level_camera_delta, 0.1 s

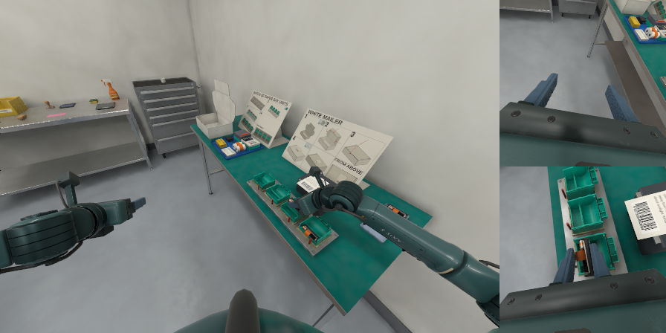R 164 457 405, -35 75 57, 85 -1 52, 26. L -347 353 307, -19 58 80, 98 1 22, 83. Base. Camera 546, 0 59 81, 100 0 0

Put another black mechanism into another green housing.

R485506502500500500489 L500500500 B500500500
